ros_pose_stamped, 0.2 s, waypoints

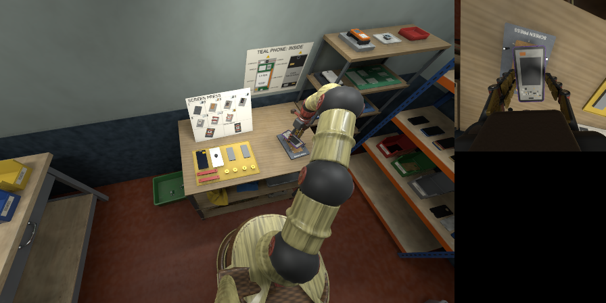R 658 -321 92, -1 1 -100, -47 88 1, 69. Base. Camera 49 179 967, 53 -6 -85, -11 -99 0
pose: {position: {x: 0.6581, y: -0.3207, z: 0.0919}, orientation: {x: 0.241, y: -0.970, z: -0.003, w: 0.002}}
gripper: {position: 0.0693}
base: {forward: 0.0000, left: 0.0000, turn_left: 0.000}

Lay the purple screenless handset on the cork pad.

pose: {position: {x: 0.6599, y: -0.3431, z: 0.0849}, orientation: {x: 0.112, y: -0.994, z: 0.000, w: 0.002}}
gripper: {position: 0.0641}
base: {forward: 0.0002, left: 0.0000, turn_left: 0.000}
